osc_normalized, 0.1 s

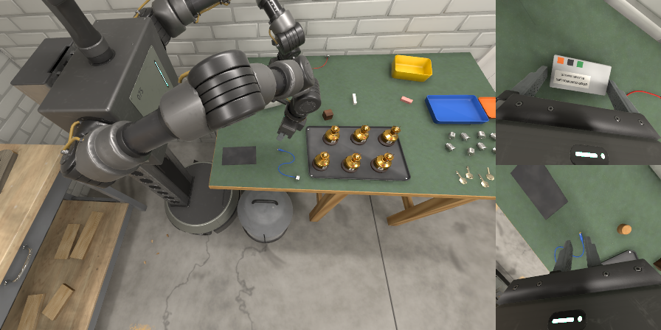R 526 -28 115, -25 8 -97, 33 95 0, 24. L 526 395 26, -14 43 -89, 96 30 0, 110. Base. Camera 474 -464 737, -9 44 -89, 100 5 -7

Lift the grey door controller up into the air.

[0.000, 0.000, 0.000, 0.000, 0.000, 0.000, 0.57, 0.008, 0.006, 0.059, -0.022, -0.043, 0.118, -1.00, 0.000, 0.000, 0.000]
